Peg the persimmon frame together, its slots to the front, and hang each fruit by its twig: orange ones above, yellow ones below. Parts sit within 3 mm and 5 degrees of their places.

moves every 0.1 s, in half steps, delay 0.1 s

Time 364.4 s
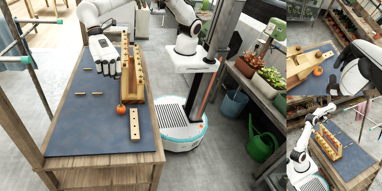C540 R470617417499600500563500422009t524545655i525589656m509561605r486557594l470556585e529537496

R531556473500462500500
R531556473500464500500
R528556477502466499500
R527552478502468499500
R521550481499474498500
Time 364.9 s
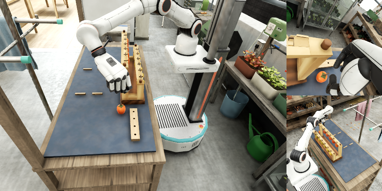C540 R478633410499600500586501449009t524545655i525589656m509561605r486557594l470556585e526553485

R515544489499484498500
R506536499500494500500
R504520502
hold
hold
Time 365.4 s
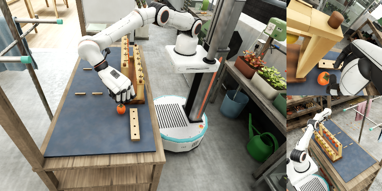C540 R480643407500600500591500458009t524545655i525589656m509561605r486557594l470556585e525559483

hold
hold
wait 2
R504496502
R504496502500498500500
hold
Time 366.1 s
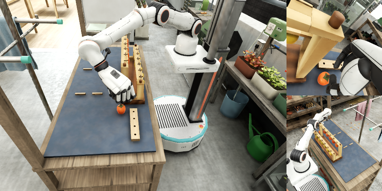C540 R481642407500600500591500459009t524545655i525589656m509561605r486557594l470556585e525559483

hold
hold
R501508502500494500500t500501499i500499500
R500518500500490500500t500503499i500497499m500500498r500500498l500500498
R500528500500492500500t500501500i500499500m499501500r501500500l500499500
